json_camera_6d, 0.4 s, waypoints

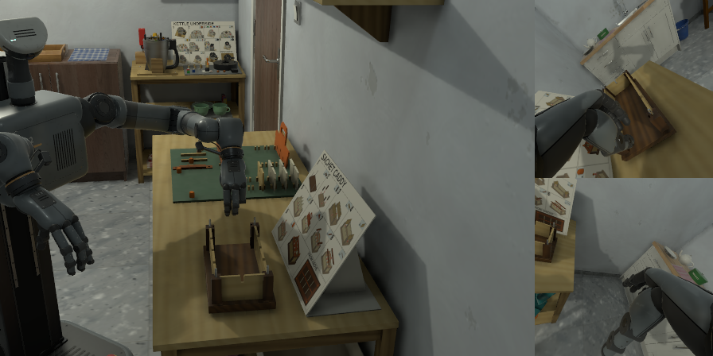R -399 145 1153, -2 91 40, 87 22 -44, 96, tips 17 -13 122, 29 106 123, 6 107 125, -18 107 121. L -105 84 1647, -1 93 36, -19 -36 91, 17, tips 17 -30 124, 25 -64 125, 6 -63 125, -13 -40 67. Base. Camera 879, 2 -91 -40
{"right": {"position": [-0.399, 0.145, 1.153], "rotation": [0.494, -0.342, 0.799, 0.869, 0.218, -0.444], "gripper": 0.096, "thumb": [0.017, -0.013, 0.122], "index": [0.029, 0.106, 0.123], "middle": [0.006, 0.107, 0.125], "ring": [-0.018, 0.107, 0.121]}, "left": {"position": [-0.105, 0.084, 1.647], "rotation": [-0.981, 0.057, -0.185, -0.193, -0.356, 0.914], "gripper": 0.017, "thumb": [0.017, -0.030, 0.124], "index": [0.025, -0.064, 0.125], "middle": [0.006, -0.063, 0.125], "ring": [-0.013, -0.040, 0.067]}, "base": [0.000, 0.000, 0.000]}

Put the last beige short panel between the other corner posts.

{"right": {"position": [-0.399, 0.145, 1.153], "rotation": [0.494, -0.341, 0.800, 0.869, 0.217, -0.444], "gripper": 0.096, "thumb": [0.017, -0.013, 0.122], "index": [0.029, 0.106, 0.124], "middle": [0.006, 0.107, 0.125], "ring": [-0.018, 0.107, 0.121]}, "left": {"position": [-0.094, 0.029, 1.772], "rotation": [-0.800, 0.226, -0.556, -0.600, -0.283, 0.748], "gripper": 0.017, "thumb": [0.017, -0.030, 0.124], "index": [0.025, -0.064, 0.125], "middle": [0.006, -0.063, 0.125], "ring": [-0.013, -0.041, 0.066]}, "base": [0.000, 0.000, 0.000]}
